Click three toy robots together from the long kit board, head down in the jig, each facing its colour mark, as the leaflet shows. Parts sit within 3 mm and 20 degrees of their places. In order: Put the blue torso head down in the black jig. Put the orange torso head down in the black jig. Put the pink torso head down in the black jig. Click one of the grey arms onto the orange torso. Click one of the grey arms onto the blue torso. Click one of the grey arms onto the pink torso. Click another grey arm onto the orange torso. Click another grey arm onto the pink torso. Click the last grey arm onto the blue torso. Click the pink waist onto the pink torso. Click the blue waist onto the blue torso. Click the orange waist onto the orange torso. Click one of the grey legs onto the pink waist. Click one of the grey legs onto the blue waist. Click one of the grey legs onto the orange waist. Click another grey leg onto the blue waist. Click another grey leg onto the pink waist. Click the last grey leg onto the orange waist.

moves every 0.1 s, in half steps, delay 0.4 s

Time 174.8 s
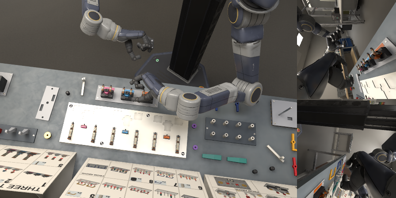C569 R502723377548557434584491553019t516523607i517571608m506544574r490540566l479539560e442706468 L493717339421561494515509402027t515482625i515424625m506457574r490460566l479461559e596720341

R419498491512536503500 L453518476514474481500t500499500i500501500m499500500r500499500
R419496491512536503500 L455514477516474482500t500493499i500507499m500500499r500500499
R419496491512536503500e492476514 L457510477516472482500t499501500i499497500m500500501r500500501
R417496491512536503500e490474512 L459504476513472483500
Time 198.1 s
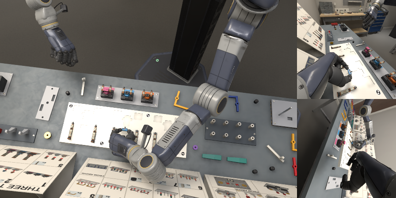C569 R425723368473581449587497450019t516523607i517571608m506544574r490540566l479539560e435687478 L485735306507581558599500488009t515471624i516437625m506455564r490458557l478459552e559703327

L491438539463502498500t502486496i502513496
L490464541463502498500t502485496i503514495
L495486540464500496500t502484495i503516494
L499504541463500498500
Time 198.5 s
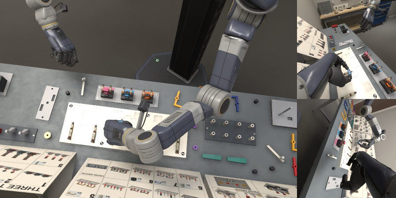C569 R425723368473581448587497450019t516523607i517571608m506544574r490540566l479539560e435688478 L483718311509591539599496488009t515470624i516438625m506455564r490457557l478459552e561702325

L500516544463500498500t500492497i500507497
L501520546463498498500
L504520545463498500500t498505503i498493504m500501512r500503510l501503509
L504512545462500502500t499504503
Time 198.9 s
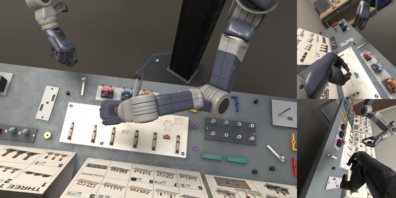C569 R425723368473581448587497450019t516523607i517571608m506544574r490540566l479539560e435688478 L481712319511599512599490489000t517460621i518448621m506455563r490457556l478458551e560702325

L504506545462500502500t499503503i499495503
L506504543464500502500t500498501i500502501
L509506542463500504500t500496500i500504500e500504506
L509514542463502506500t500495500i501505500
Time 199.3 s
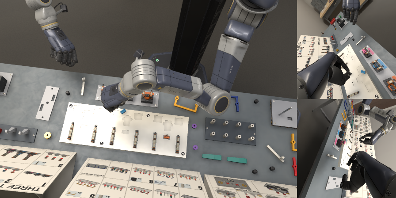C569 R425723368473581448587497450019t516523607i517571608m506544574r490540566l479539560e435688478 L481716327512598483599487494000t515461622i516445624m507457568r490459560l479460555e562707328

L511522543463504506500t500496500i501505499
L513528541463506506500t500499500
L514532539463506506500t501492497i501509497m500500498r500500499l500500499
L517532536464506509500t502486494i503515494m500500497r500500497l500500497
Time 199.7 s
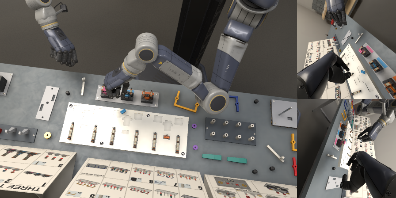C569 R425723368473581448587497450019t516523607i517571608m506544574r490540566l479539560e435687478 L481717336509590456599489497000t515461624i516445626m506456574r490460566l479461560e562709330

L517530534466508509500t502483493i503517493m500500497l501500497
L515524527471506508500m500500497r500500497
L512518522477504506500m500500497r500500497l501499497e506504500
L509522511487502502500m500500497
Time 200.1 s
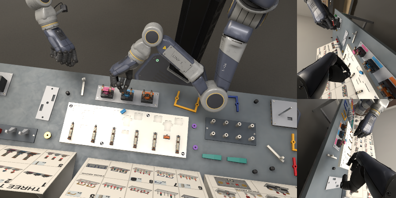C569 R425723368473581448587497450019t516523607i517571608m506544574r490540566l479539560e435687478 L483723344502574433600493496000t515459624i517448625m506456574r490460565l479461559e564713334

L504530501m500500497r500500497
L502526499m500500497r500499497l500500498
L502518501m500500497l500500498
L502510501m500500497r500499498l500500498
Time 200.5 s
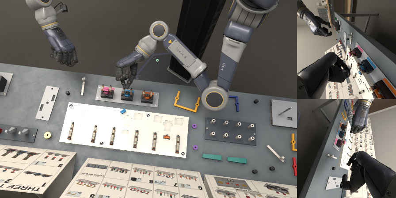C569 R425723368473581448587497450019t516523607i517571608m506544574r490540566l479539560e435687478 L486728349495559420600497492000t515457624i518449625m506456570r490460561l479460556e567716336

Lm500500497r500499498l500499498
hold
Lm500499498r500499499
Lr499499499l500499499
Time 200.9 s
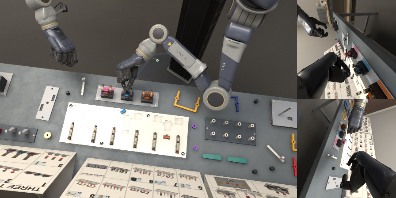C569 R425723368473581448587497450019t516523607i517571608m506544574r490540566l479539560e435687478 L486733349496559419600497492000t515458624i518449625m507456566r490459558l479460553e569717336

L504500501r499499499
Lr499499499
hold
Lr500499500
hold
L502494499t502485494
L502474494503496503500t502493497i501508496m500501503r500501502l500501501
L501450488509490507500t501507500i499494500m500501506r500501504l501501503
L502432480514484508500t501516501i498484501m500502508r500503507l501502507
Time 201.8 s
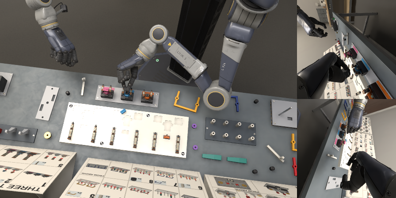C569 R425723368473581448587497450019t516523607i517571608m506544574r490540566l479539560e435687478 L486733349496559419600497492000t515458624i518449625m507455563r490457556l478458551e570718336

L501426475520480512500t500516501i498483501m500501508r500502508l501501505e471486494
L499448473521478512500m500502504
L497476474521478512500m500500502r500500502l500500502
L496504476521478512500m500499502r500500501
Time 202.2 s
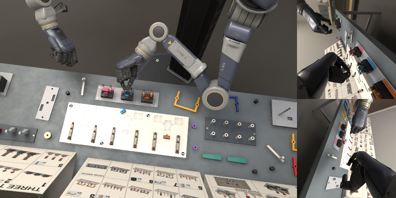C569 R425723368473581448587497450019t516523607i517571608m506544574r490540566l479539560e435687478 L486726347498562422600500498000t515460623i517447625m507456567r490458559l478459553e568717337

L496520476522476510500
L498524477523476509500l500500501
L498518479523478509500
L496512478525476507500
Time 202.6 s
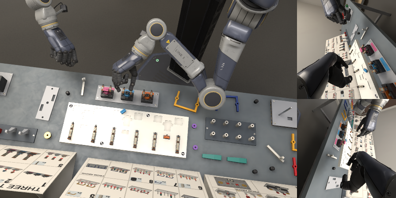C569 R425723368473581448587497450019t516523607i517571608m506544574r490540566l479539560e435687478 L485717341504575433599508515015t515475624i516431626m507458573r490460565l479460558e563716336

L496510476526476505500l501501501
L498516477524476505500
L498526477523478507500
L498534479523478507500
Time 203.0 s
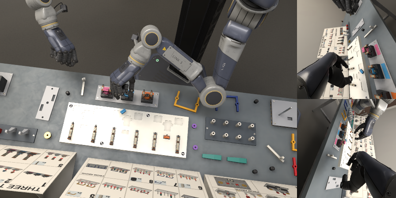C569 R425723368473581448587497450019t516523607i517571608m506544574r490540566l479539560e435687478 L484723337510586449594510534016t515475624i515431626m507456574r490460566l478460559e564718340

L500538479523478507500
L499532483519480507500
L499524487515486506500
L500516492509492505500
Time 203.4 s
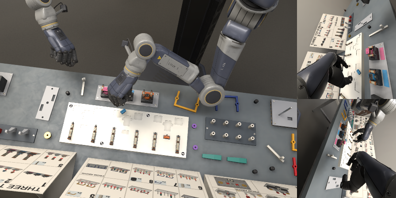C569 R425723368473581448587497450019t516523607i517571608m506544574r490540566l479539560e435687478 L483728332514594468586505551016t515475624i515431626m507456574r490460566l479461560e563719341

L502508494505494504500
L503504497
L502502499500498500500
hold
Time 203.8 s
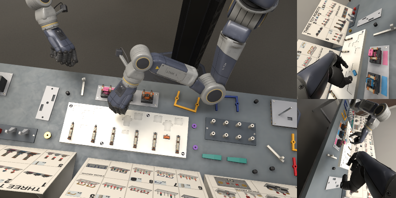C569 R425723368473581448587497450019t516523607i517571608m506544574r490540566l479539560e435687478 L482735329513598484578500562016t515475624i515431626m507456574r490460566l479461560e564722344

L502498501500500500500
hold
hold
L503502503498500499500
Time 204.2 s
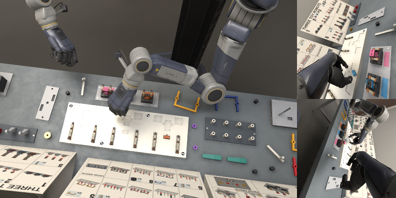C569 R425723368473581448587497450019t516523607i517571608m506544574r490540566l479539560e435687478 L482736329512598485576500564016t515475624i515431626m507456574r490460566l479461560e565722345

L503510505496502499500
L501522504
L502530501e510506503
L504526501e510504503
L504518501
L504510501
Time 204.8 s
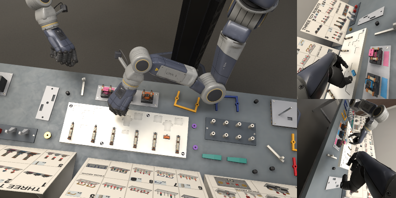C569 R425723368473581448587497450019t516523607i517571608m506544574r490540566l479539560e435687478 L482737329513598484577500564016t515475624i515431626m507456574r490460566l479461560e565723345

L502506501
hold
hold
hold
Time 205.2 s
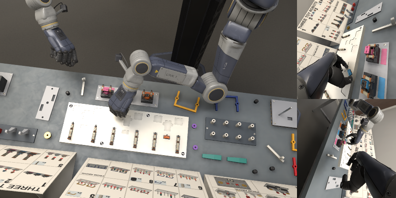C569 R425723368473581448587497450019t516523607i517571608m506544574r490540566l479539560e435687478 L482742329513598484577500564016t515475624i515431626m507456574r490460566l479461560e567724346

Lt500495500i500506500
hold
Lt500495500i500507500
Lt500495500i500507500
Lt500496499i500506498
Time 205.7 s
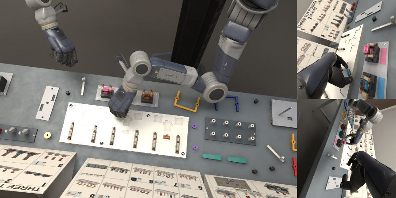C569 R425723368473581448587497450019t516523607i517571608m506544574r490540566l479539560e435687478 L482743329513598484577500564016t515475624i515431626m507456574r490460566l479461560e568724347

Lt501490497i502511496m500500498r500499498l500499498
Lt502483494i503516493m500500497r500500497l500500497
Lt502482494i503516494l501500497
Lt502482494i503517494m500500497r500500497l501500497
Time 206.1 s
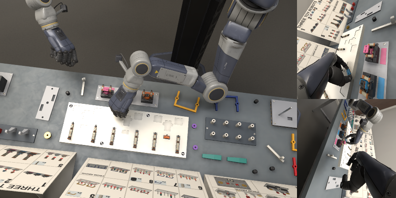C569 R425723368473581448587497450019t516523607i517571608m506544574r490540566l479539560e435687478 L482743329513598484577500564009t515471625i515437627m507456574r490460566l479461560e568724347

Lm500500497r500500497
Lm500500497l500500498
Lm500500497r500500497l500500498
hold
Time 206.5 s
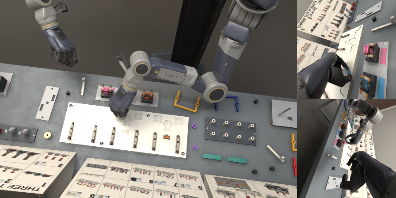C569 R425723368473581448587497450019t516523607i517571608m506544574r490540566l479539560e435687478 L482743329513598484577500564008t515470624i516438625m507456572r490460563l479461557e568724347

L504496501t502483495m500500497r500499497l500499498
L504490501
L502484499m500500497l500499498
L502478501
L502476501m500499498r500499499l500499499
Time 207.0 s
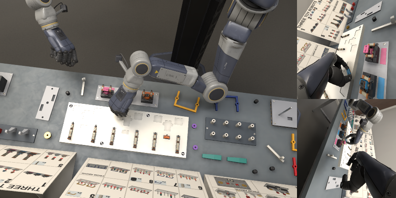C569 R425723368473581448587497450019t516523607i517571608m506544574r490540566l479539560e435687478 L482743329513598484577500564008t515470624i517438625m507456568r490460559l479461554e568724347

L502476501
L502480501
L504486501m500500499r499499499
L502492499
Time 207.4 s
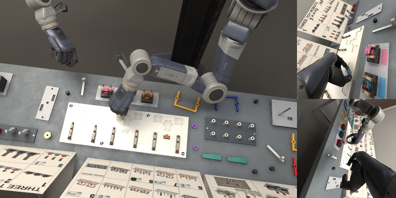C569 R425723368473581448587497450019t516523607i517571608m506544574r490540566l479539560e435687478 L482740329513598484577500564008t515470624i517438625m507456564r490460557l478459552e567723346

L502496499
L502498501
hold
hold
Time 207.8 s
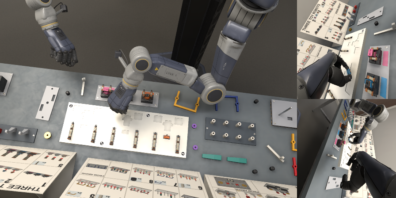C569 R425723368473581448587497450019t516523607i517571608m506544574r490540566l479539560e435687478 L482736329513598484577500564008t515470624i517438625m507455563r490459557l478459551e565722344

hold
L505472504500504500500
L506442508499512502500
L505422512497520503500
L506416516495526505500
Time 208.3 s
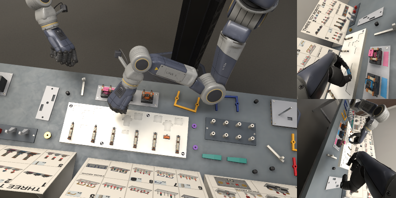C569 R425723368473581448587497450019t516523607i517571608m506544574r490540566l479539560e435687478 L482736329513598484577500564008t515470624i517438625m507455563r490458556l478459551e565722344

L508440523495532505500t503483495r500499499e500482477
L509476526495534503500
L511504528498534501500
L510516530500536500500
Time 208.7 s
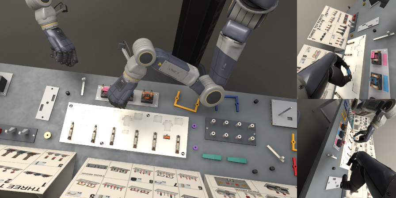C569 R425723368473581448587497450019t516523607i517571608m506544574r490540566l479539560e435687478 L482723331509598481584503555008t515470624i517438625m507455563r490458556l478459551e562719341

L510518530501536498500
L510516530501536498500
L510522530501536496500
L511530528503534497500
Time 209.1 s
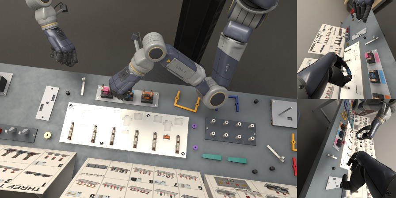C569 R425723368473581448587497450019t516523607i517571608m506544574r490540566l479539560e435687478 L484719337502597476595506531008t516470624i517438625m507455563r490457556l478459551e565718339

L510526524502528499500
L509520519500522500500
L505524512500514500500
L503530503
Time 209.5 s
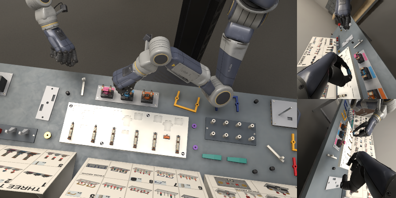C569 R425723368473581448587497450019t516523607i517571608m506544574r490540566l479539560e435687478 L485723343498597477600503504008t516470624i517438625m507455563r490457556l478459551e571721341

L504526501
L504516501
L502508501
Lt503482495i501516495
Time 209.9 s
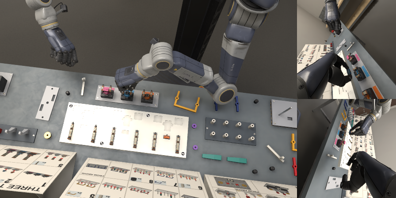C569 R425723368473581448587497450019t516523607i517571608m506544574r490540566l479539560e435687478 L486729347495597478599503490008t516470624i517438625m507455563r490457556l478459551e575725345

hold
L502500501
hold
Lt501484495i503518494
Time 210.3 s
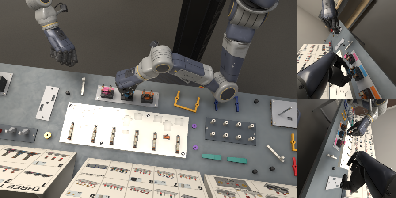C569 R425723368473581448587497450019t516523607i517571608m506544574r490540566l479539560e435687478 L486733347495597478599503490008t516470624i517438625m507455563r490457556l478459551e577727348

hold
hold
L504500499501506498500
L504500499501514496500t499485495i503519494e503490482
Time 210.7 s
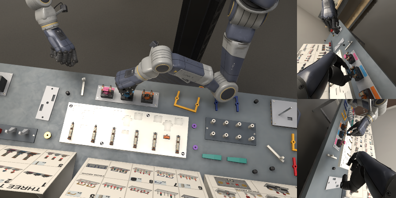C569 R425723368473581448587497450019t516523607i517571608m506544574r490540566l479539560e435687478 L486733347495597478599503490007t518469624i515437626m507455563r490457556l478459551e577727349

L504500499501516496500
L504500499501516498500
L502502499
L502504501
L504506501
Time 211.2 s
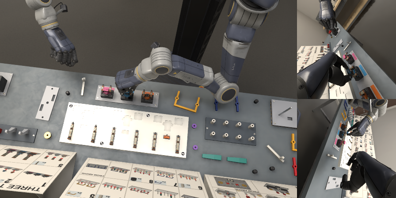C569 R425723368473581448587497450019t516523607i517571608m506544574r490540566l479539560e435687478 L486733347495598479599501484008t517469624i515437626m507455563r490457556l478459551e578726347

L504506501
L502506501
L502506501
L502508501
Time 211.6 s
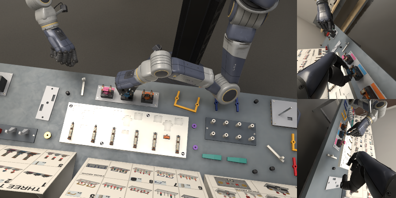C569 R425723368473581448587497450019t516523607i517571608m506544574r490540566l479539560e435687478 L486734346495598479598501478008t516469624i515438626m507455562r490457556l478459551e578725346

L502510501
L504510499501502498500
L504510499
hold
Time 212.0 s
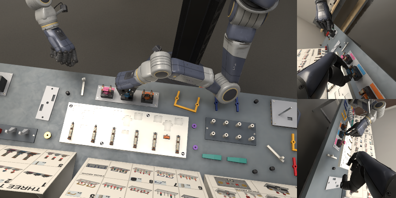C569 R425723368473581448587497450019t516523607i517571608m506544574r490540566l479539560e435687478 L486735347495598479598501478008t516469624i515438626m507455562r490457556l478459551e579726347

hold
hold
L504502499
L504496499
